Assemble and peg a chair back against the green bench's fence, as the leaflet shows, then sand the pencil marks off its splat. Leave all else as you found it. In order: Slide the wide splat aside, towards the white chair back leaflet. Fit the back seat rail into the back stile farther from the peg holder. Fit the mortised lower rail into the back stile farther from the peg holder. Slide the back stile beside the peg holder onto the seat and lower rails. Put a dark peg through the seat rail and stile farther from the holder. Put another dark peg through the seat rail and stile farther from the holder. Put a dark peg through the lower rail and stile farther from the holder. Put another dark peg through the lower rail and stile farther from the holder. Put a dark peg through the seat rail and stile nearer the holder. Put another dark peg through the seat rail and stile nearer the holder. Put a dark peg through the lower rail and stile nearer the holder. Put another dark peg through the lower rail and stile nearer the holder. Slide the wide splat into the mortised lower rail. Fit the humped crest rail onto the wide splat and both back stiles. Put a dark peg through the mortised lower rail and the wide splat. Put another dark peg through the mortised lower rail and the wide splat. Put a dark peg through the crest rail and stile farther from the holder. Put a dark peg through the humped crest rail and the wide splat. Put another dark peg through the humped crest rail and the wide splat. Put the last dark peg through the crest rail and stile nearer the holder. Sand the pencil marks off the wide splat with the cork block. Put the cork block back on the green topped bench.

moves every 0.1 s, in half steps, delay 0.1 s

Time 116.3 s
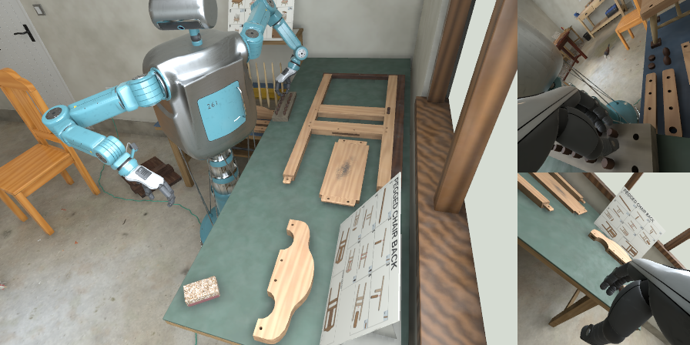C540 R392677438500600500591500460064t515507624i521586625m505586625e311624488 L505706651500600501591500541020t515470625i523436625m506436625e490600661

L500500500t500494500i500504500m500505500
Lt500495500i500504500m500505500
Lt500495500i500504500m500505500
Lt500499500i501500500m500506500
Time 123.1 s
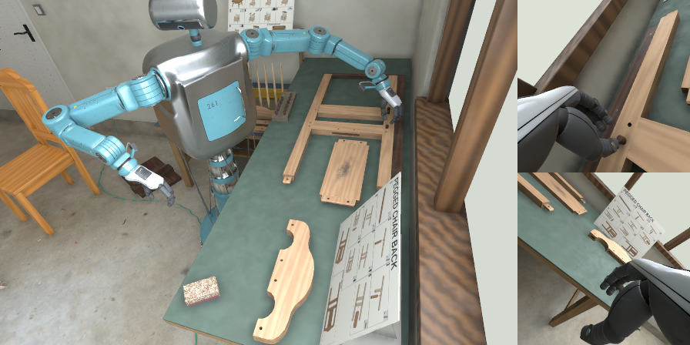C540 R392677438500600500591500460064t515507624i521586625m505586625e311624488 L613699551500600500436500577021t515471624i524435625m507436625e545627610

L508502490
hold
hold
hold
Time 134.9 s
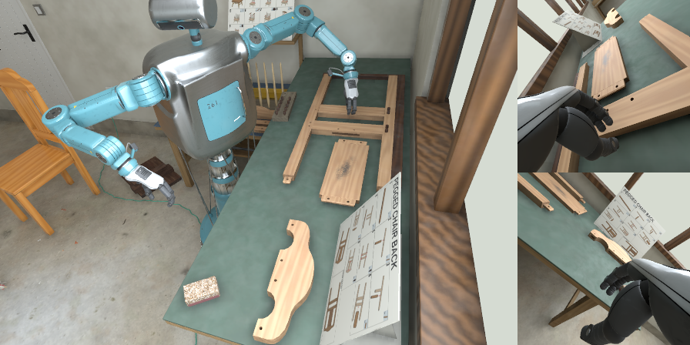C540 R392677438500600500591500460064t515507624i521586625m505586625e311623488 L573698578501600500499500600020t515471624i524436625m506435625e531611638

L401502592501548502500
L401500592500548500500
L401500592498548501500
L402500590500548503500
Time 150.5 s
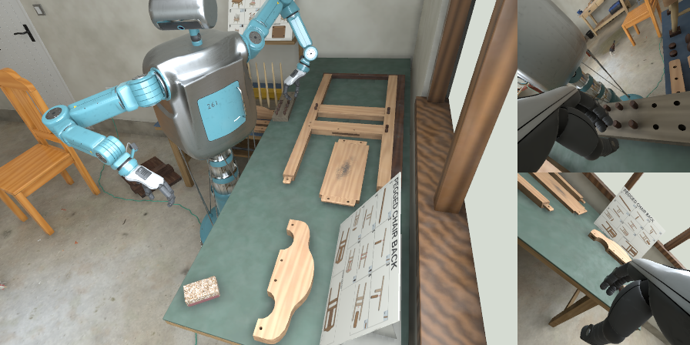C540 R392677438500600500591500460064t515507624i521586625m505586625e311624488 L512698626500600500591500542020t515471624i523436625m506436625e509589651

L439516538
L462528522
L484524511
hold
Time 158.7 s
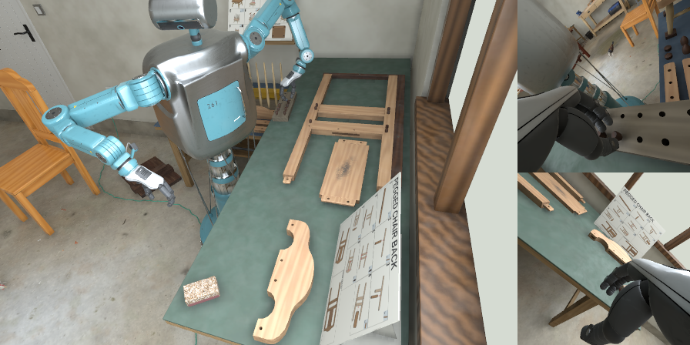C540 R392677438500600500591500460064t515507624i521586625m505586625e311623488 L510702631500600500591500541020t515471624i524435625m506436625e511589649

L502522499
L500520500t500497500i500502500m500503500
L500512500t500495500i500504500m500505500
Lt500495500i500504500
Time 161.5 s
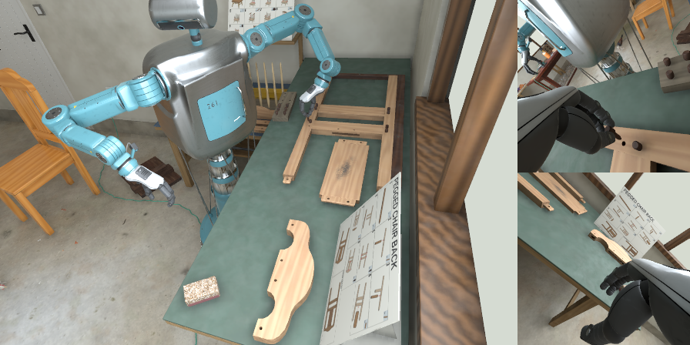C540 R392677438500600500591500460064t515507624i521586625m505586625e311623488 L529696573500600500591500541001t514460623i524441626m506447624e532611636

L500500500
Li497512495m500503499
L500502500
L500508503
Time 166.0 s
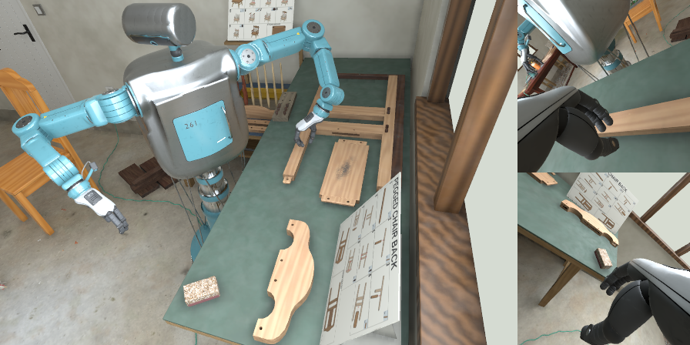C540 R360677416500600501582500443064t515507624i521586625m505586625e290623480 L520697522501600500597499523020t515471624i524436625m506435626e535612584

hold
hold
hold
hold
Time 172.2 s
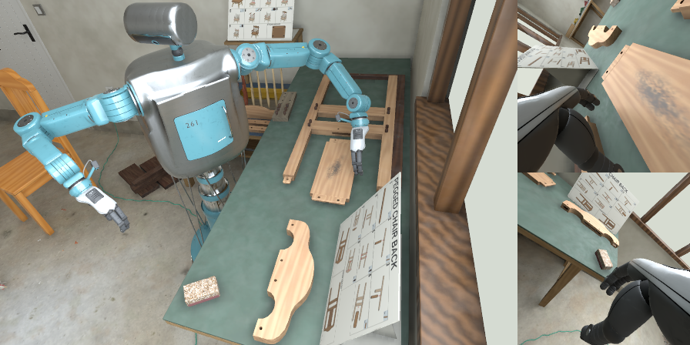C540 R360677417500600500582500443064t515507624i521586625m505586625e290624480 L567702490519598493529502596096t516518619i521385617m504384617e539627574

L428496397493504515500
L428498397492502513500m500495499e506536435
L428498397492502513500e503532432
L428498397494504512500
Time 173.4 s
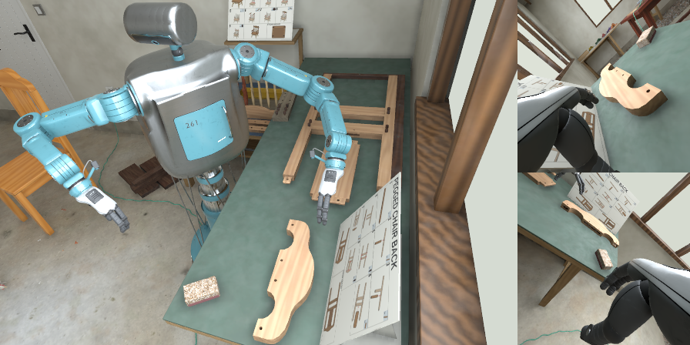C540 R360677417500600500582500443064t515507624i521586625m505586625e290623480 L525701431492598480532522592096t515527614i521380615m504378616e534648532

L500500500
hold
L500504500
L497522502
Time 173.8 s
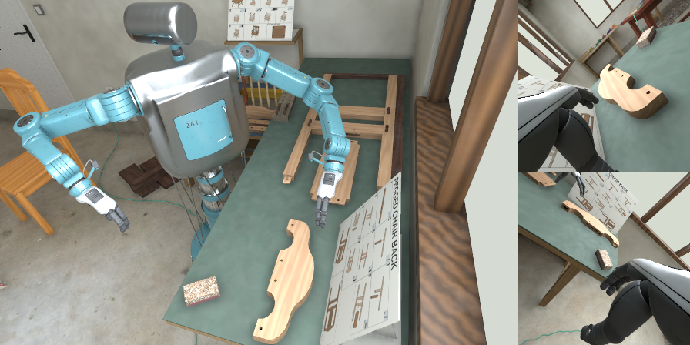C540 R360677417500600500582500443064t515507624i521586625m505586625e290623480 L524702430492597479532522592096t515527614i521380615m504378616e534648532

L495542503e492512499
L498548504
L501540504
L501526509
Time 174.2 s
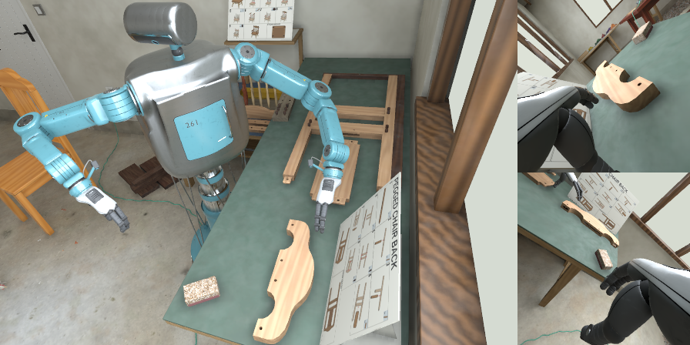C540 R360677417500600500582500443064t515507624i521586625m505586625e290623480 L523710431492597479532522592096t515527614i521380615m504378616e532651531

L504512517
L508504526
L514500534
L515502543
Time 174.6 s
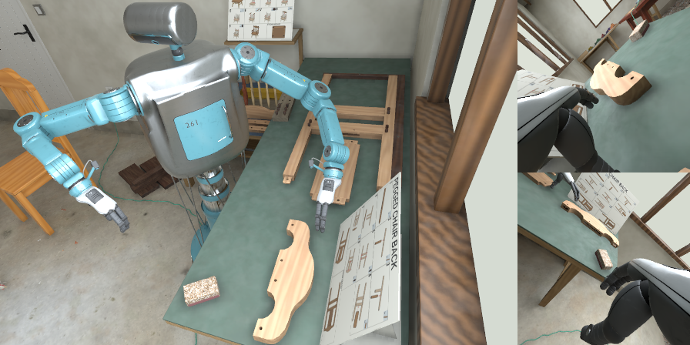C540 R360677417500600500582500443064t515507624i521586625m505586625e290623480 L525713435492597479532523592096t515525615i521380615m504378616e532652534

L517502549
L514502541t501503498
L511500529500500500500t501504498
L508500521
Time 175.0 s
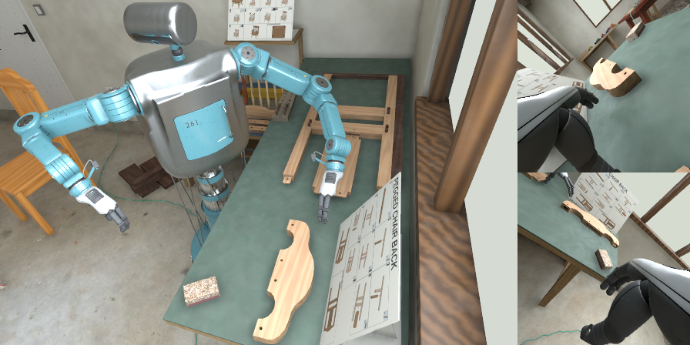C540 R360677417500600500582500443064t515507624i521586625m505586625e290623480 L528713443493597479532523592096t515525615i521380615m504378616e534651542

L507500520t501505498
L504500512
Lt500504498
L501500502t500503498
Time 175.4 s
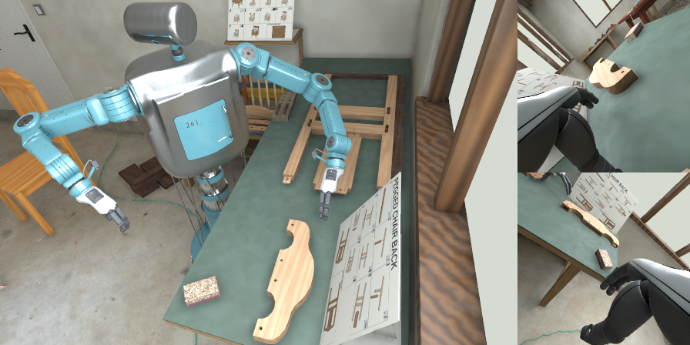C540 R360677417500600500582500443064t515507624i521586625m505586625e290623480 L529713446493597478532523592096t515528614i521380615m504378616e535650545

Lt499503498
L502500503
L505500511t500503498
L509500520t500502497
L513500525
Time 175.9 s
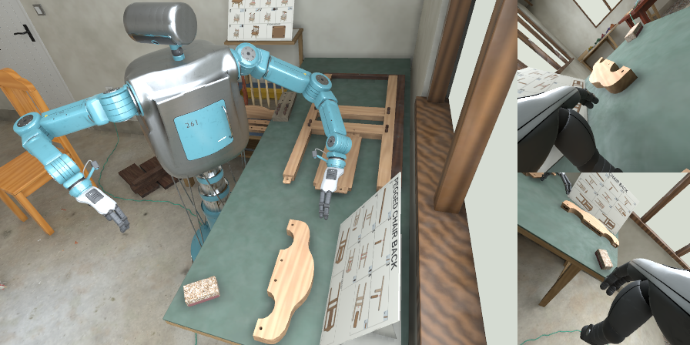C540 R360677417500600500582500443064t515507624i521586625m505586625e290623480 L529713448493597479532523592096t515528614i521380615m504378616e535650546

L512498524
L509498516t499503498
Lt499505496
Lt499509494
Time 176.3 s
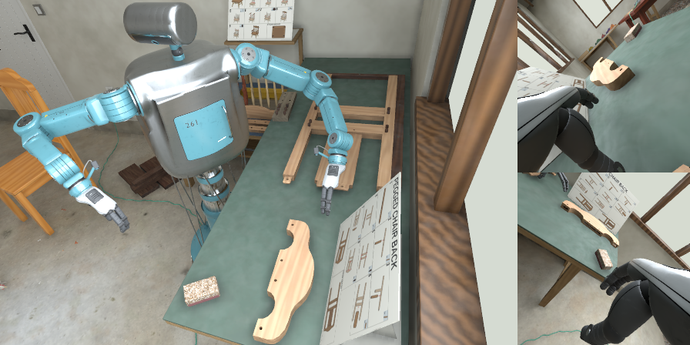C540 R360677417500600500582500443064t515507624i521586625m505586625e290623480 L531713451492597478532523592096t516524615i521380615m504378616e536649550

Lt499511493
Lt500512492
L498486501t500514491
L493464497t500514489
L491440511506494498500t500515488
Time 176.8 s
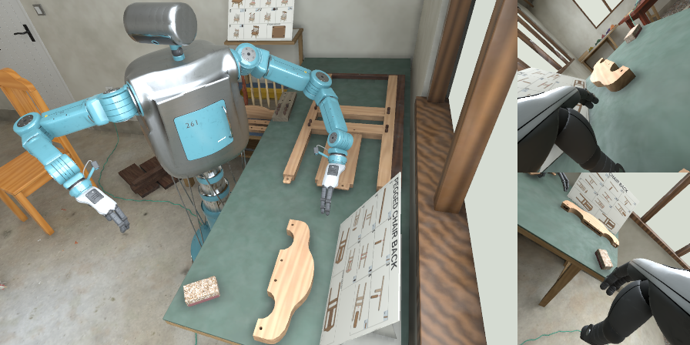C540 R360677417500600501582500443064t515507624i521586625m505586625e290623480 L531711451492597478532523592096t513528614i521380615m504378616e536649550

L489424537513484498500t506515487
L488420562522474497500t507518485
L482430569525466497500t504496504
L485446562524466496500t501492507
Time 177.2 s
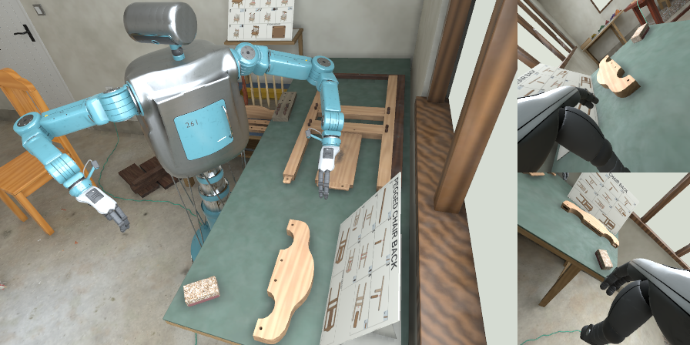C540 R360677417500600500582500443064t515507624i521586625m505586625e290623480 L528696460497599487520513597096t519538606i521380615m504378616e540638558

L489458551519472496500t496491507
L494474533513482498500
L498488514t497496502
L500498503503498500500
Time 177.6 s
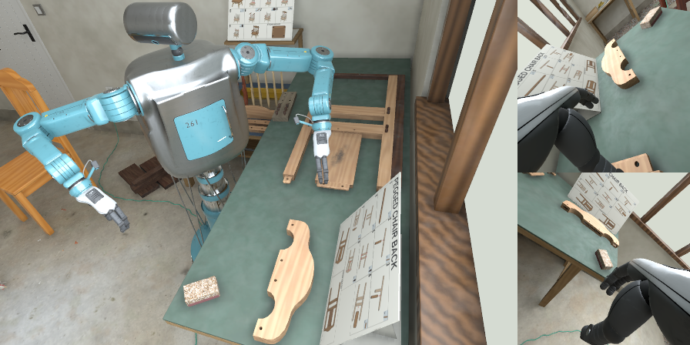C540 R360677417500600500582500443064t515507624i521586625m505586625e290623480 L527688470501600499502501600096t516529614i521380615m504378616e541631565

hold
hold
B502497503
B506488512
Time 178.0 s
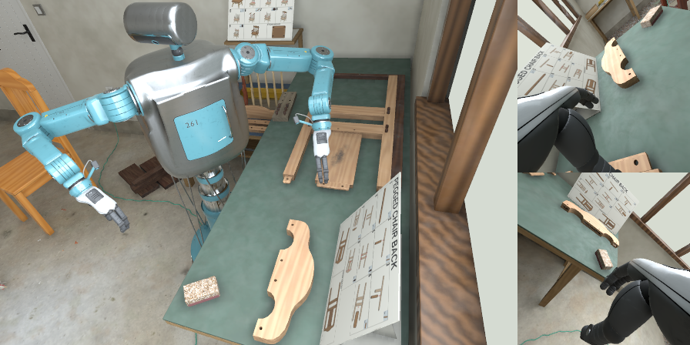C540 R360677417500600500582500443064t515507624i521586625m505586625e290623480 L527688470501600500502500600096t515528614i521380615m504378616e541631565

B513477523
L497500495 B520466534
B526457542
B530451548
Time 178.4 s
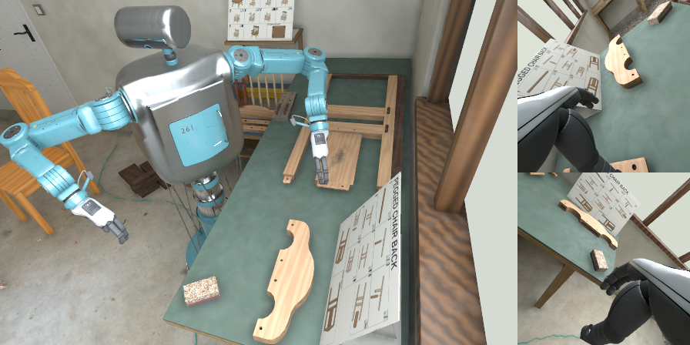C540 R363677402500600500587500450064t515507624i521586625m505586625e289623464 L525688468501600499494501600096t515528614i521380615m504378616e533631564

B532449551
B532449551
B530451549
B527456544
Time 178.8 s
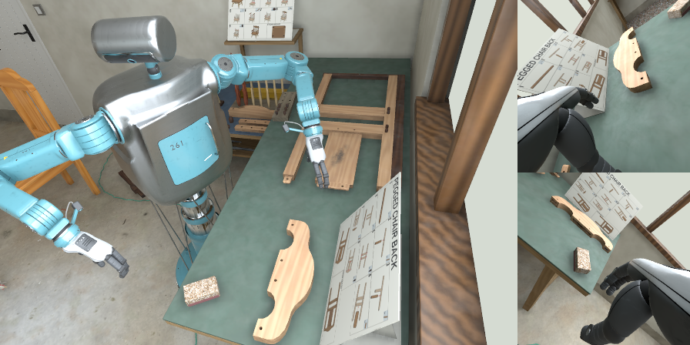C540 R372677372500600501593500464064t515507624i521586625m505586625e289623422 L522688462501600500478500598096t515528614i521380615m504378616e515631559

B522464537
B516473527
B509484516
hold
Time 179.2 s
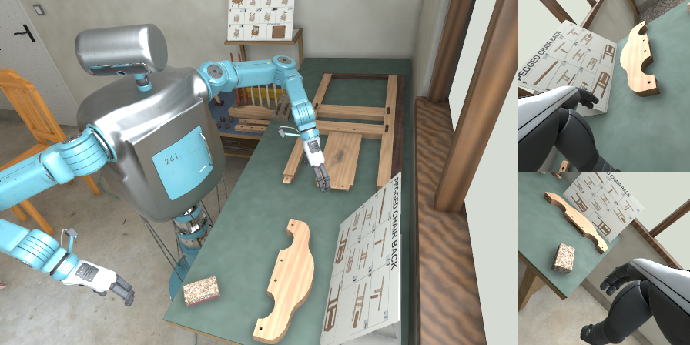C540 R381677353500600501597500474064t515507624i521586625m505586625e294623392 L520689459501600500469500595096t515528614i521380615m504378616e502631554

hold
hold
hold
hold
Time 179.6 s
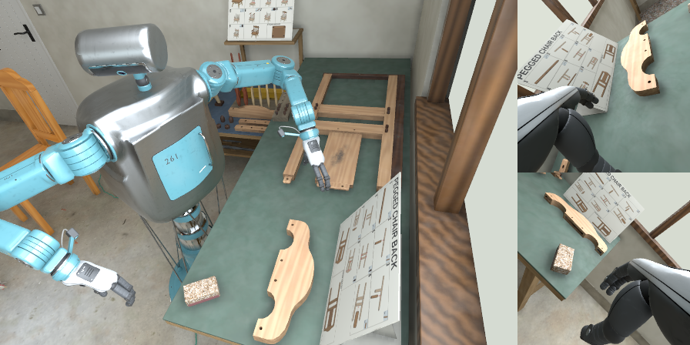C540 R382677354500600500597500474064t515507624i521586625m505586625e294623390 L520688459501600500468500595096t515528614i521380615m504378616e501631553

hold
hold
L491504470500490500500t500501499i500499499m500499499
L479506434500478500500
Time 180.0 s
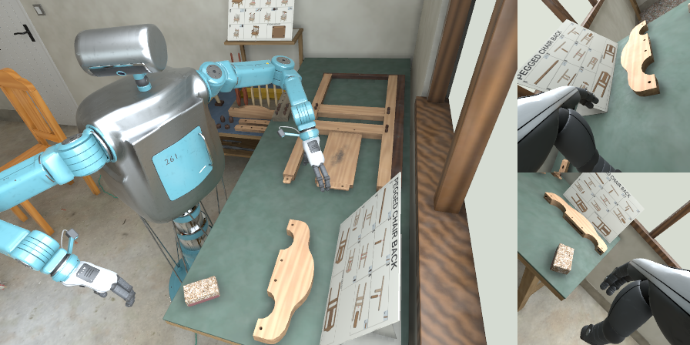C540 R381677353500600500597500474064t515507624i521586625m505586625e294623390 L520689459501600500467500594096t515528614i521380615m504378616e501631553

L468508405500468500500
L464510389500462500500
L461512378500458500500
L458510373499456498500
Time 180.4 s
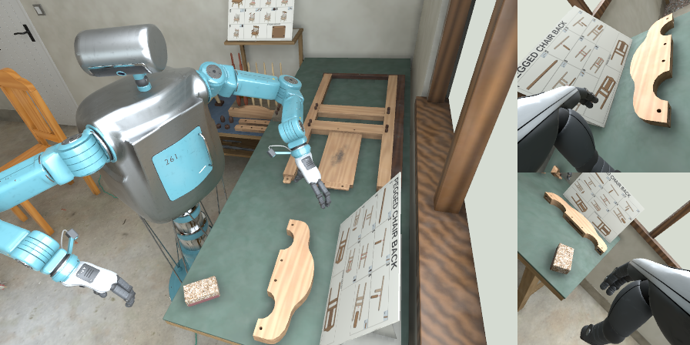C540 R381677353500600500597500474064t515507624i521586625m505586625e294623389 L513691438500600500446500584096t515529613i521379614m504377615e505643536

L457510372499456498500e483548339
L457512372500458500500e470532338
L459512372502458499500e454520340
L458512373500458497500e437510344
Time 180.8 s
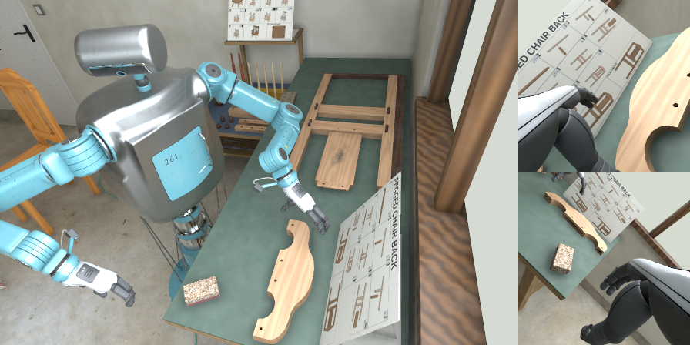C540 R381677353500600500597500474064t515507624i521586625m505586625e294623389 L504693411499600500422499563096t515529613i521379614m504377615e502654502

L457510376499458498500e425494350
L460514384499460498500e419480364
L470526411499470498500e433472398
L481536445499482498500e457472435
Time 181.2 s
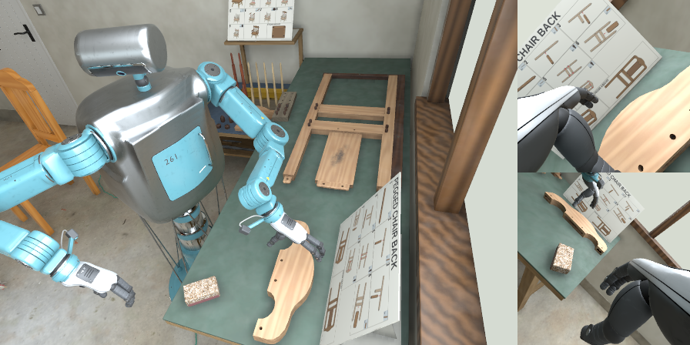C540 R381677353500600500597500474064t515507624i521586625m505586625e294623389 L495696386499600500407499537096t515529613i521379614m504377615e487653471

L494526475499492498500e479482470
hold
hold
hold
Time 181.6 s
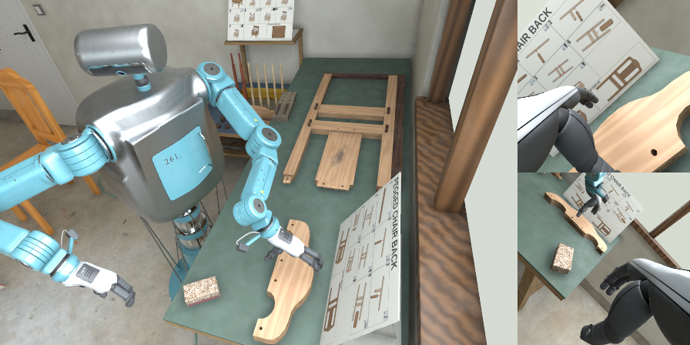C540 R381677353500600500597500474064t515507624i521586625m505586625e294623389 L494700381500600500405500532096t515529613i521379614m504377615e480649462

L499526498e499502498
L499548498501500502500e495502496
L500550500e494500495
L500540500e495496496
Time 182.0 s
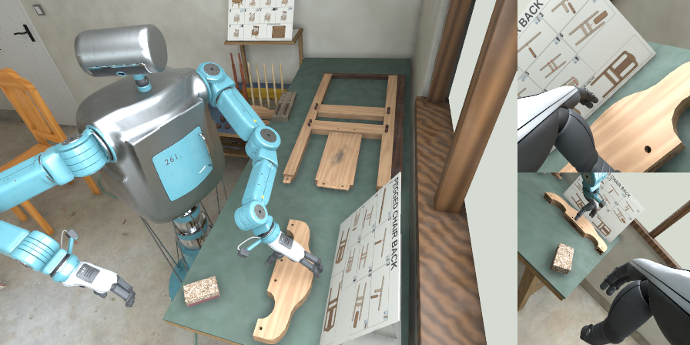C540 R381677353500600500597500474064t515507624i521586625m505586625e294623389 L494707381500600501405500532096t515529613i521379614m504377615e480650462

L501538502e493502497
L500534500
L500522500
hold
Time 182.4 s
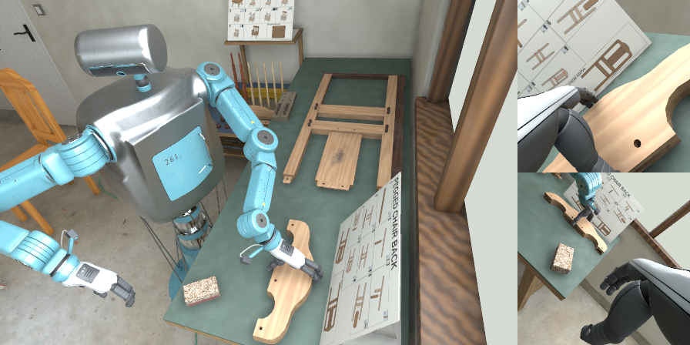C540 R381677353500600500597500474064t515507624i521586625m505586625e294623389 L494714381500600501405499532096t515529613i521379614m504377615e478650461

hold
Lt500497502i500502502m500503502
Lt500493505i500507506m500509506
Lt500488507i500511508m500512508
Li500513508m500512508
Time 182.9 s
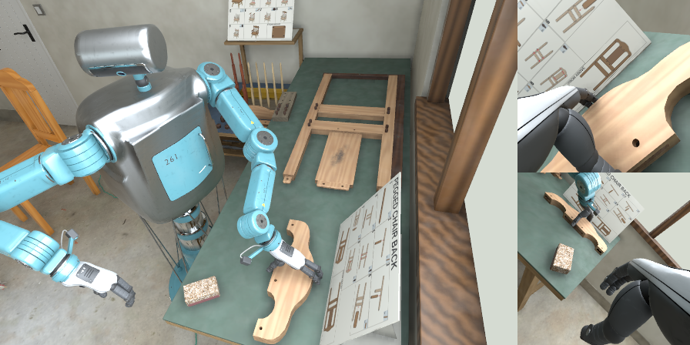C540 R381677353500600500597500474064t515507624i521586625m505586625e294623389 L494715381500600500405500532096t515526615i521380616m504380617e478650461

Lt500499500i500508504m500508504
Lt501492502i500513504m500502498
Lt501476507i499523506m500506498
Lt502462508i499529505m500510499
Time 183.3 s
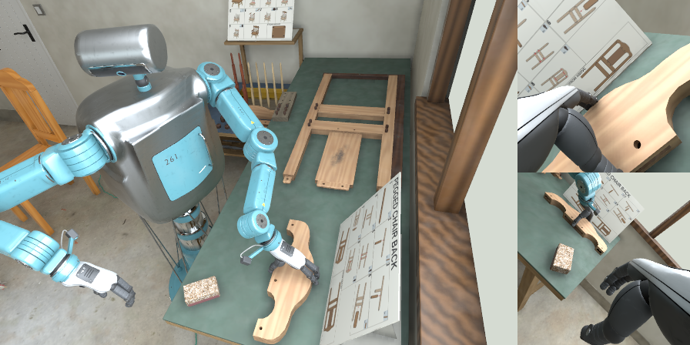C540 R381677353500600500597500474064t515507624i521586625m505586625e294623389 L494714381500600500405500532096t515523617i521387620m504390623e478650461

Li499526505
Lt502461506i499528506m500514503
hold
Lt502463506m500515503
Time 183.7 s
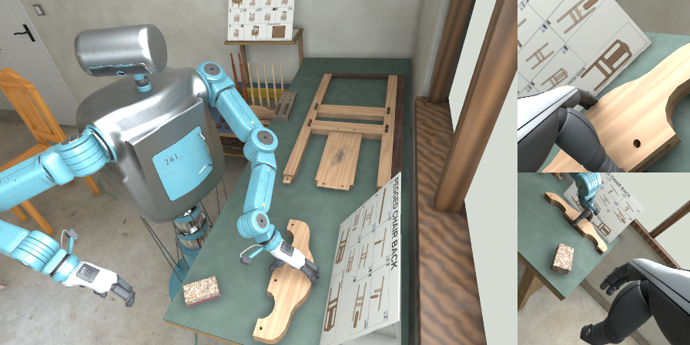C540 R381677353500600500597500474064t515507624i521586625m505586625e294623389 L494714381500600500405500532096t515518619i521390621m504391622e478650461

Li499530506
L501504502
L504502517500508503500
L507502534500518500500
L509502552500524500500t498465505m500516502
